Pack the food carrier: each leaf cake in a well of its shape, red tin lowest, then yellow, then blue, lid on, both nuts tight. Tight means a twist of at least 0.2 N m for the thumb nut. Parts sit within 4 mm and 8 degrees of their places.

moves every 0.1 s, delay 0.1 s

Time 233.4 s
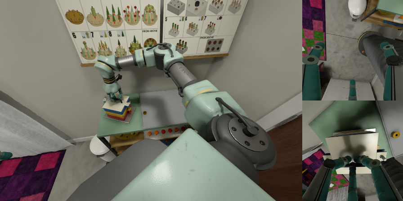C549 R445619359493600503563506423007t500488647i510506646m491505646e519548355 L393574250500600500564500577142t500582647i571459647m429459647e370532186 E461548

hold
R501500500m500499500
hold
hold
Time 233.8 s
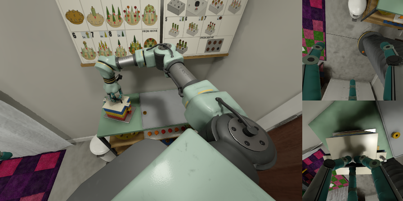C549 R445620360493600503563506423007t500488647i510506647m490505646e519548355 L393574250500600500564500577142t500582647i571459647m429459647e370532186 E461548

Rm500501500
hold
Rt500497500i502502500m497502500
Rt500489500i510506500m490506500
Ri512507500
Ri509505500
Ri504501500
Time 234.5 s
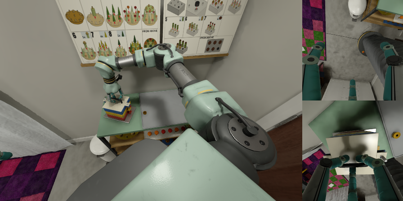C549 R445620360493600503563506423023t500480647i517511646m484510646e519548355 L393574250500600500564500577142t500582647i571459647m429459647e370532186 E461548

Ri500499500
R502498500
R502491500
R502483500
R501476499
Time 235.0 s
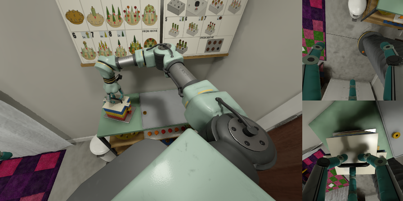C549 R445619360493600503563506423030t500477647i520512646m480512646e519548355 L393574250500600500564500577142t500582647i571459647m429459647e370532186 E461548

R502475499
R501481499
hold
R501496499
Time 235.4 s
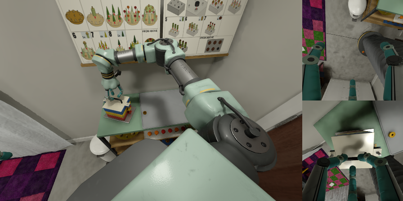C549 R445612360493600503563507423030t500477647i520511646m480512646e520543355 L393574250500600500564500577142t500582647i571459647m429459647e370532186 E461548

hold
hold
hold
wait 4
R511497500t500496500i503502500m496502500
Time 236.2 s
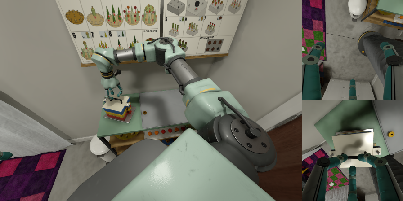C549 R445611360493600503563506423030t500477647i520511646m480512646e519543355 L393574250500600500564500577142t500582647i571459647m429459647e370532186 E461548

R524495499
R543496499i503502500
R558501498500500499500
R568506499
